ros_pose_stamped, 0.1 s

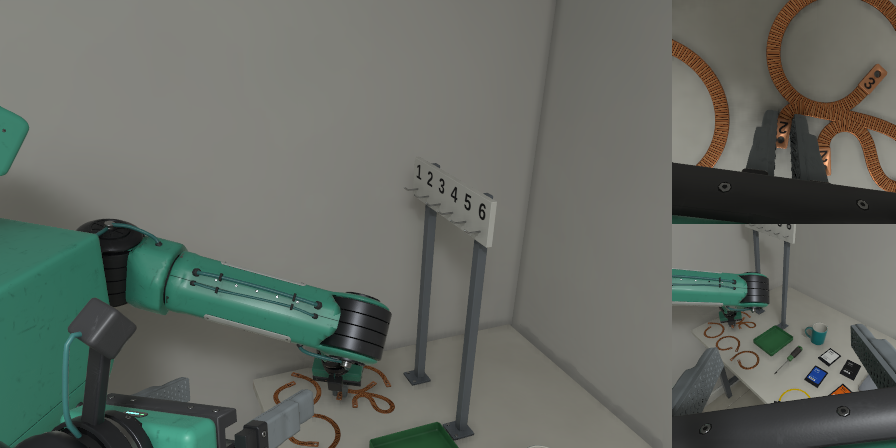R 487 -92 1390, 14 94 -30, 98 -8 21, 110. L 317 682 775, -7 39 -92, 99 15 -1, 12. Camera 690 -433 1708, -30 87 -39, 94 33 1
right_pose: {position: {x: 0.4870, y: -0.0923, z: 1.3899}, orientation: {x: -0.549, y: -0.591, z: -0.487, w: 0.335}}
right_gripper: {position: 0.1100}
left_pose: {position: {x: 0.3165, y: 0.6818, z: 0.7751}, orientation: {x: -0.639, y: -0.742, z: -0.126, w: 0.155}}
left_gripper: {position: 0.0123}

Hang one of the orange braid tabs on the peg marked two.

right_pose: {position: {x: 0.4864, y: -0.0923, z: 1.3903}, orientation: {x: -0.548, y: -0.591, z: -0.488, w: 0.335}}
left_pose: {position: {x: 0.3150, y: 0.6821, z: 0.7753}, orientation: {x: -0.640, y: -0.742, z: -0.124, w: 0.156}}
left_gripper: {position: 0.0000}
